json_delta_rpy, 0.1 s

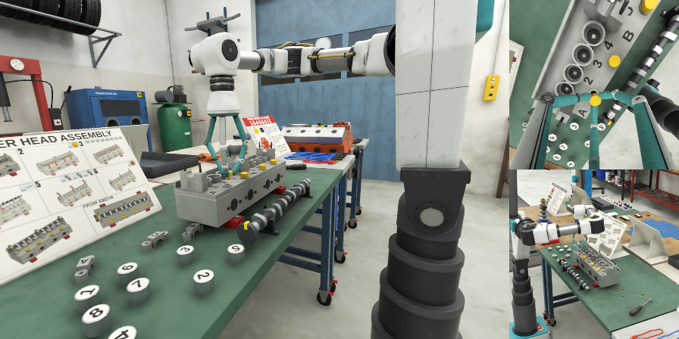R 448 43 931, 0 0 -100, -100 -5 0, 16, tips 0 -12 197, 14 8 199, -14 8 199. Base. Camera 42 538 1083, 53 -82 -23, -84 -53 -4

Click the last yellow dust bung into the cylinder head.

{"arm": {"position": {"x": 0.8, "y": 0.0, "z": -1.5}, "grip": 0.15}}
